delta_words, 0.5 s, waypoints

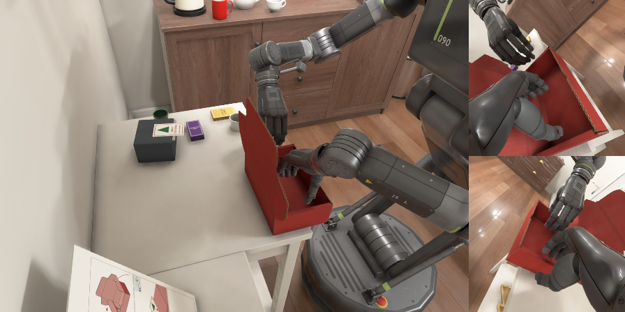R 115 569 695, -2 98 -19, 18 -18 -97, 36, tips 15 21 124, 21 73 126, 4 73 125, -12 73 121, -28 75 109. L 160 581 523, -13 99 -3, 29 1 -96, 73, tips 15 -3 124, 21 -91 125, 4 -91 126, -13 -92 122, -27 -90 109. Base. Camera 1444, 0 68 73, 100 0 0

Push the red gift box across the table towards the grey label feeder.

R right 44 down 1 away 2 tipnear 2 cw 13 tipright 1 open 1t500500500i500500500m500499500r500500500l500500500 L right 46 up 10 near 2 tipaway 6 ccw 13 close 15t500492500i500508500m500505500r500505500l499502500 B500500500
